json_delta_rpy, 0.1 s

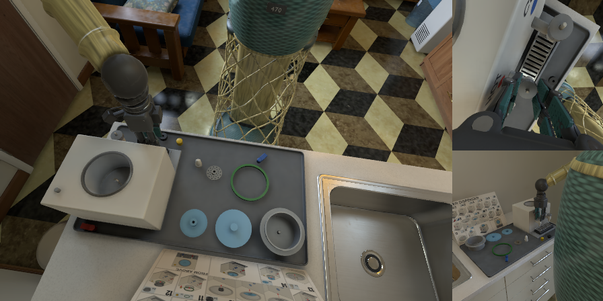R 646 -265 146, 4 0 -100, -96 -28 -4, 31. Base. Camera 919 -3 708, -46 -6 -88, -24 97 6

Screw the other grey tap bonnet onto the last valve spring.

{"arm": {"rotation": {"roll": 0.4, "pitch": -0.2, "yaw": -9.8}, "grip": 0.26}}
